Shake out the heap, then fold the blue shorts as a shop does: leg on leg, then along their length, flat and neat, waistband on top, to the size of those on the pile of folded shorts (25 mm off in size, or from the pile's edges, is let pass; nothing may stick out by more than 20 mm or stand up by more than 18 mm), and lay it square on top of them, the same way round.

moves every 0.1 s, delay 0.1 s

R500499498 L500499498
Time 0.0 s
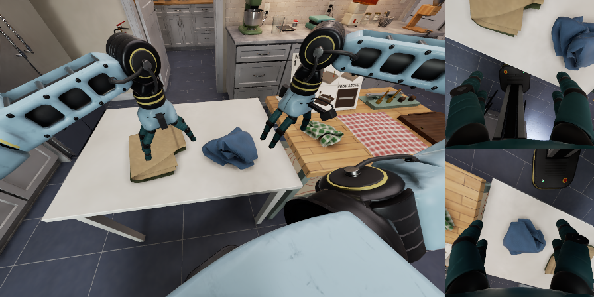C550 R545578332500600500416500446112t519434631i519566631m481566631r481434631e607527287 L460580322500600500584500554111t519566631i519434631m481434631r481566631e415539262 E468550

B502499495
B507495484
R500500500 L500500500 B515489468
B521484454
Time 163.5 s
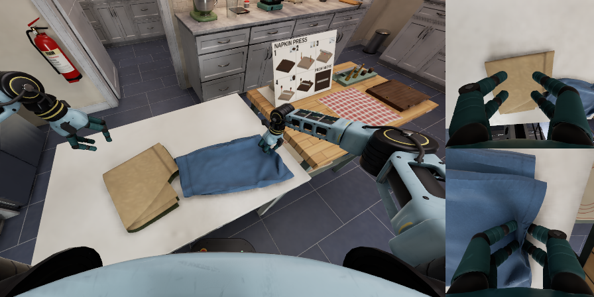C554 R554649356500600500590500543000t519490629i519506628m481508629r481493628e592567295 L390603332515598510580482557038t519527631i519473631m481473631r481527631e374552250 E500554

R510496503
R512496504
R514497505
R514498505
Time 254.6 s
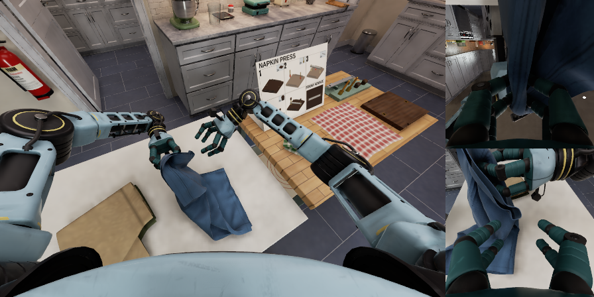C554 R481612333427557462457506590057t519463631i519536631m481536631r481464631e571584295 L459602306549500413587500549000t518508628i519492629m481490630r481506628e408557295 E500554

R495507501504493506500
hold
hold
hold
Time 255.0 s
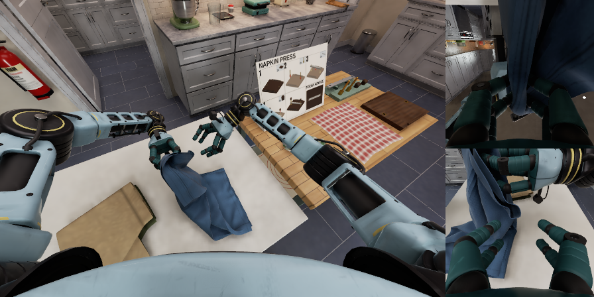C554 R480613334427554459452500588057t519463631i519536631m481536631r481464631e567584295 L459602306549500413587500549000t518508628i519492629m481490630r481506628e408557295 E500554

hold
R498500496
R495502493t500501500
R492504490
R490505488i500499500m500499500r500501500
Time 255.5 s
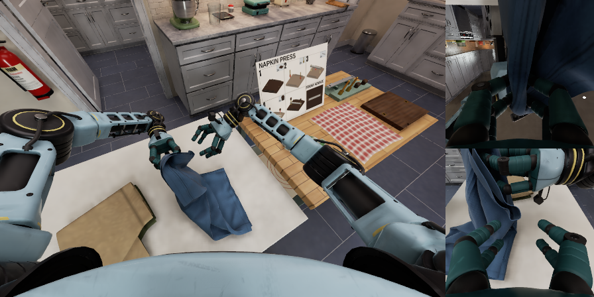C554 R478614332427555460452500588057t519464631i519536631m481536631r481464631e567585295 L459602306549500413587500549000t518508628i519492629m481490630r481506628e408557295 E500554

R489506486t500504499i500493499m500493499r500507499
R488505485t500503500i500497500m500497500r500503500
R488505485t500505500i500492499m500492499r500508499
R489504485501500501500t500500501i500499500m500500501r500500501
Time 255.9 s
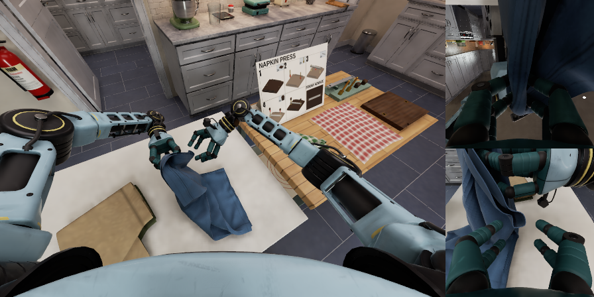C554 R474616328427555460452500588048t519467631i519532631m481532631r481468631e567587294 L459602306549500413587500549000t518508628i519492629m481490630r481506628e408557295 E500554

R491504486t500500501i500501500r500499500
R493503489
R496501493500500500500m500501500r500499500
hold
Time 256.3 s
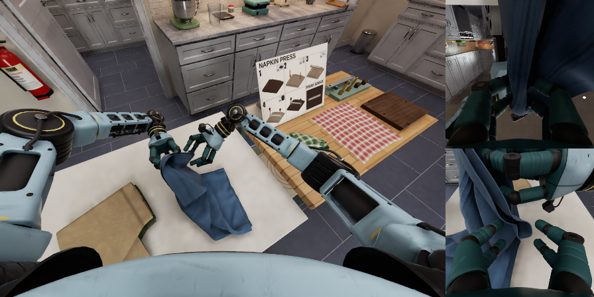C554 R471618324426555460452499588049t519467632i519532631m481532631r481468631e567589293 L459602306549500413587500549000t518508628i519492629m481490630r481506628e408557295 E500554

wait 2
Rt500500499
Rt500506499i500495500m500495500r500505500
Rt500505500
Rt500505500m500495500r500505500
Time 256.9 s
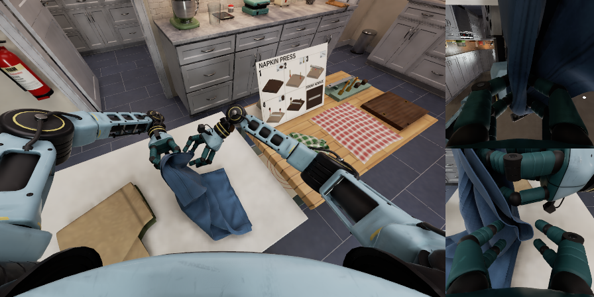C554 R471618324426555460452500588042t519471631i519530631m481530631r481470631e567589293 L459602306549500413587500549000t518508628i519492629m481490630r481506628e408557295 E500554

Rt500501500i500499500m500498500r500502500
Rt500506499i500491499m500491498r500509498
Rt500502500i500497500m500498500r500502500
Rt500505499i500493498m500492498r500508498
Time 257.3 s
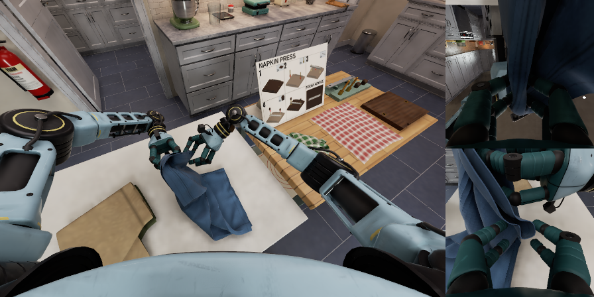C554 R471618324426555460452500588032t519476631i519524631m481524631r481476630e567589293 L459602306549500413587500549000t518508628i519492629m481490630r481506628e408557295 E500554

Rt500514496i500479493m500478493r500521493
Rt500524490i500467484m500466483r500534484
Rt500523490i500468483m500468482r500532483
Rt500516493i500479489m500479488r500521488
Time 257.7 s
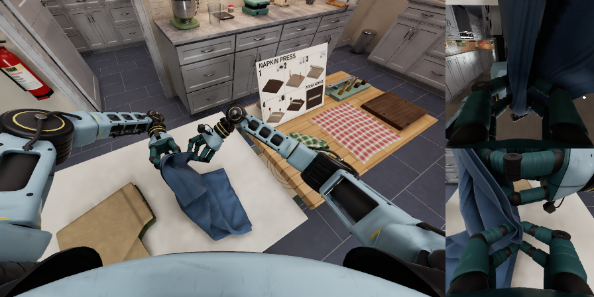C554 R471618324426555460452500588000t519490627i519506625m481505625r481495625e567589293 L459602306549500413587500549000t518508628i519492629m481490630r481506628e408557295 E500554

Rt500516493i500479489m500479488r500521488
Rt500517493i500478488m500478488r500522488
Rt500518491i500477486m500477486r500523486
Rt500519491m500476485
Ri500476485r500524484
Rt500519490
Rt500520490i500475485m500475484r500525484
hold
Ri500475484m500475483
Rt500521489r500526483
Ri500474483m500474482
Rr500526482
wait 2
R503498499499502499500
R506497499499503498500 Le499504498
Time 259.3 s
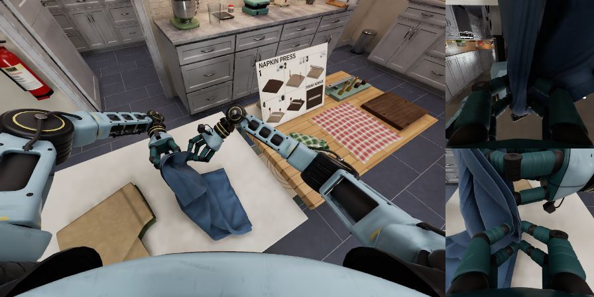C554 R471618324426555460452500588000t519490629i519506627m481505627r481495627e567589293 L459602306549500413587500549000t518508628i519492629m481490630r481506628e408557295 E500554

R510495498498505496500 L501499499500499500500
R512494498497507495500 L500499498500498500500
R514493498496508494500 L500499499500497500500
R514493497496508494500
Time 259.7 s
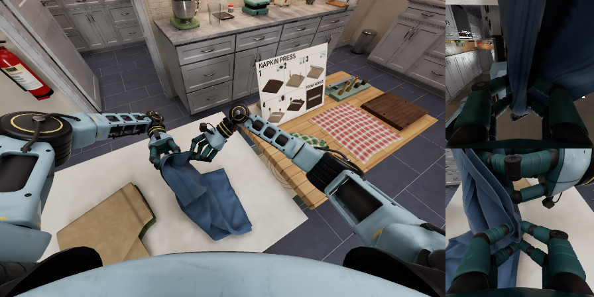C554 R475616324427558464459505591000t519490629i519506627m481505627r481495627e572588292 L459602306551500414586500551000t518508628i519492629m481490630r481506628e407558294 E500554

R513493497496508494500 L500499499500498500500
R513493497496508494500 L500499499500498500500
R512492497496508494500 L499499499501497500500
R512492496496507494500
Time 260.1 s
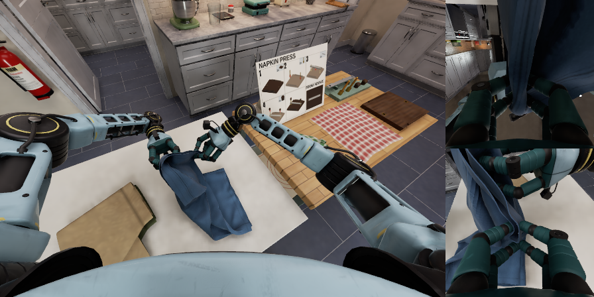C554 R479614323428562469469512594000t519490629i519506627m481505627r481495627e577587291 L459602306553500415585500553000t518508628i519492629m481490630r481506628e406558294 E500554

R511492495496507494500 L499499499500497501500
R510493494496508494500
R509493494496508494500 L500500499500498500500
R509493493496508494500 L500500499500498500500
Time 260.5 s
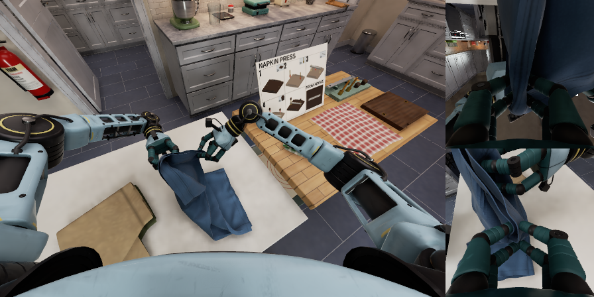C554 R483611322430566473480519596000t519490629i519506627m481505627r481495627e582585291 L458602306556500417583500556000t518508628i519492629m481490630r481506628e404558293 E500554

R508493493496508495500 L499499499500497500500
R507492492496508494500
R505492491496508494500 L499499499501497500500
R505492490496508494500 L500499499501497500500
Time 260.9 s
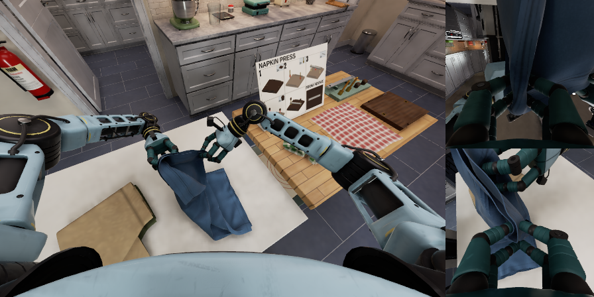C554 R485609320432570476491524597000t518490629i519506627m481505627r481495627e585583291 L458602306558500419581500558000t518508628i519492629m481490630r481506628e403558292 E500554

R504493489496508494500 L500499499500497500500
R504492489496507494500 L500499499500497500500
R504492489496507494500 L499499499500497500500
R504492488496508494500 L499499499500497500500
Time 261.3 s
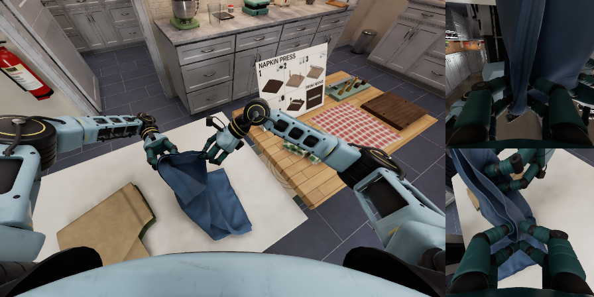C554 R486607317435573479502529596000t518490629i519506627m481505627r481495627e587581291 L458602306562500421579500562000t518508628i519492629m481490630r481506628e401557291 E500554

R504492487496508494500 L499499499500497500500
R504492487496508494500 L500499499500497500500
R504492487496508494500 L500499499500497500500
R503493487496507495500 L499499499500497500500
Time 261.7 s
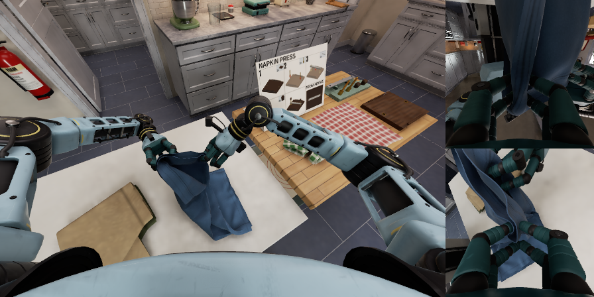C554 R488604313439577482514533593000t518490629i519506627m481505627r481495627e589579291 L458602307564500423577500564000t518508628i519492629m481490630r481506628e400557290 E500554

R502495491497505496500
L500500499
R501499498
hold
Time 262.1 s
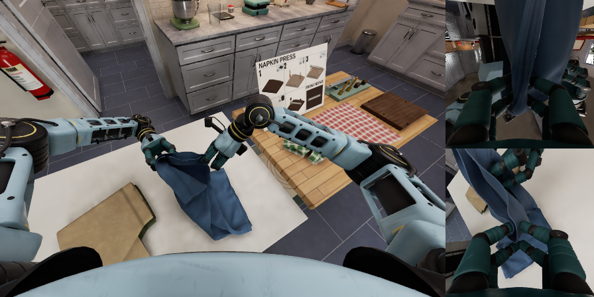C554 R488603311441579483519535592000t518490629i519506627m481505627r481495627e589578291 L457602307566500425575500566000t518508628i519492628m481490630r481506628e399557290 E500554

L501499499
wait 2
R500499498
hold
R499499499
R500499499
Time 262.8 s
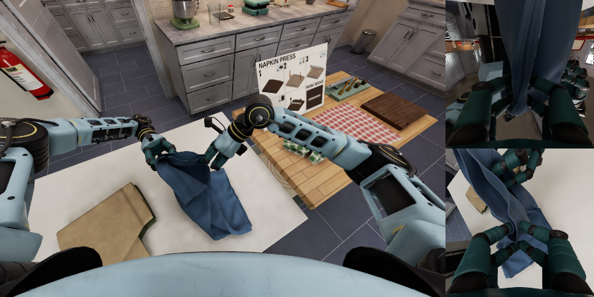C554 R488603310441579483519535592000t518490629i519506627m481505627r481495627e589578292 L457602307566500425575500566000t518508628i519492628m481490630r481506628e399557290 E500554

hold
hold
R501497495499503498500 L500499499500499500500
R502495490498506496500 L500499499500498500500
R502493487497507495500 L500499499500497500500
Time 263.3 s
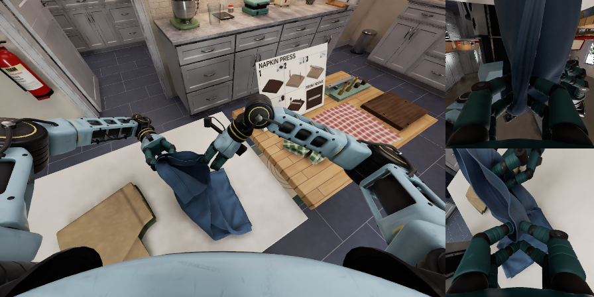C554 R488602309442580484523535591000t518490629i519506627m481505627r481495627e589577292 L457602307566500425575500566000t518508628i519492628m481490630r481506628e399557289 E500554

R502492486496508494500 L499499499500497500500
R502492486496508494500 L499499499500497500500
R502492486496508494500 L499499499500497500500
R502492486496508494500 L500499499501497500500
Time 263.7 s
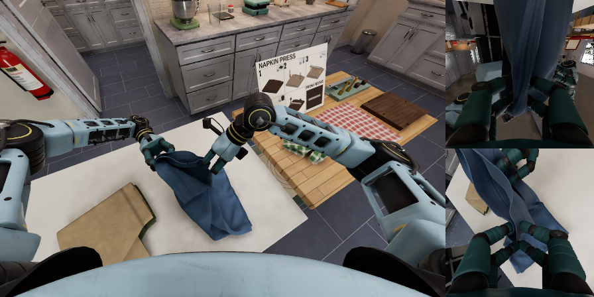C554 R489600305446583486534537586000t518490629i519506627m481505627r481495627e589575293 L457602307569500428572500569000t518508628i519492628m481490630r481506628e397557288 E500554

R502492486496508494500 L500499499501497501500
R501492487496508494500 L500499499500497500500e496502496
R500492487496508494500 L499499500500497500500e495506495
R499493487496508494500 L499500500500496500500e494507494
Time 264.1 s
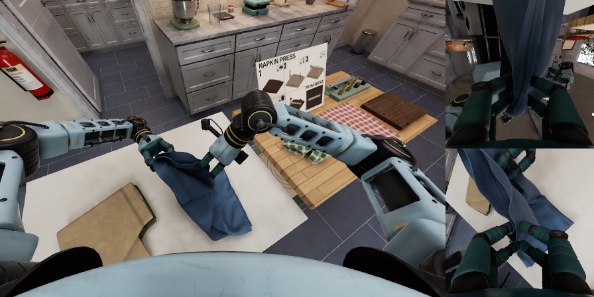C554 R489597301451586487545538581000t518490629i519506627m481505627r481495627e588573295 L457602307572500430570500572000t518508628i519492628m481490630r481506628e396558287 E500554

R498493486496508494500 L499500500500496500500e495506495
R496492485496507494500 L500499499500496500500e495503495
R495492484496507494500 L500499499500496500500
R494492484496508494500 L500499499500496500500
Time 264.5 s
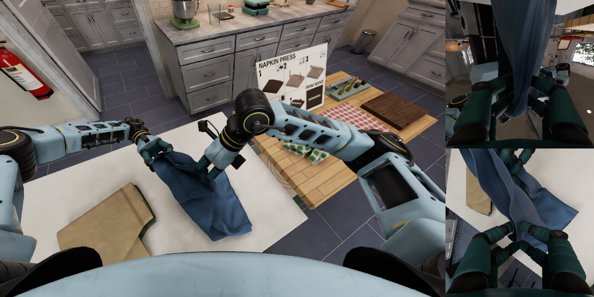C554 R488595296457589487555538574000t518490629i519506627m481505627r481495627e584570297 L456602307575500434566500575000t518508628i519492628m481490630r481506628e393559284 E500554

R493492484496508494500 L499499499500496500500
R492492484496508494500 L499499499500497500500
R491493483496508494500 L499499499500497500500
R490493482496508494500 L500499499500497500500
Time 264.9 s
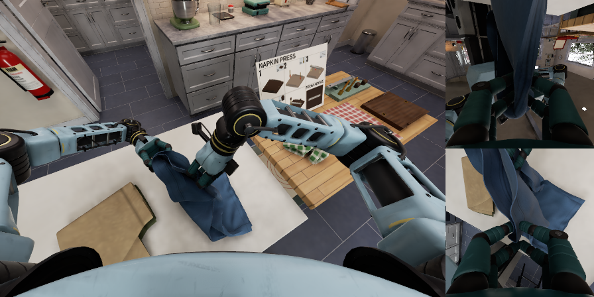C554 R485592291462592486565537566000t518490629i519506627m481505627r481495627e578568300 L456602308577500437563500577000t518508628i519492628m481490630r481506628e392559283 E500554

R489493482496508494500 L500499499500496500500
R489492482496508494500 L500499500500496501500
R488492482496508494500 L499499500500496501500
R488492482497508494500 L500499500500496500500
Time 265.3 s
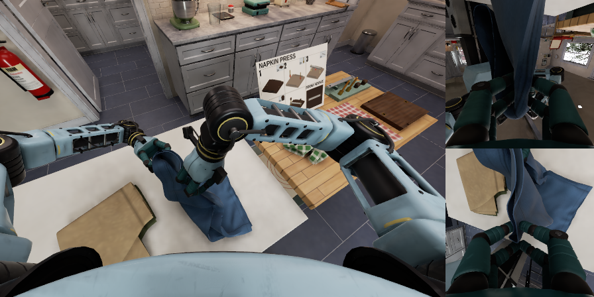C554 R481590285468594485574535558000t518490629i519506627m481505627r481495627e570565303 L456602308580500440560500580000t518509628i519492628m481490630r481506628e390558281 E500554

R487493482497508494500 L500499499500497500500
R489494484497507495500 L500499499500497500500
R491495487497505496500
R495496492 L500499499501498500500
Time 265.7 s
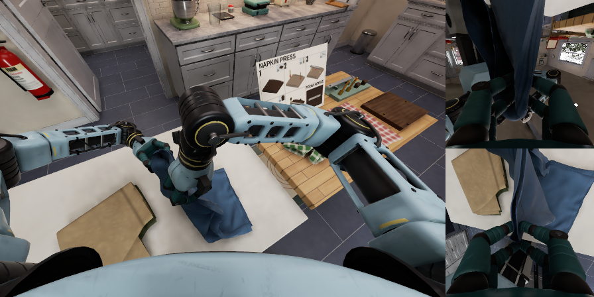C554 R477588279473595484581531550000t518490629i519506627m481505627r481495627e562562304 L455602308582500443557500582000t518509628i519492628m481490630r481507628e389558280 E500554

hold
R501499497
hold
hold
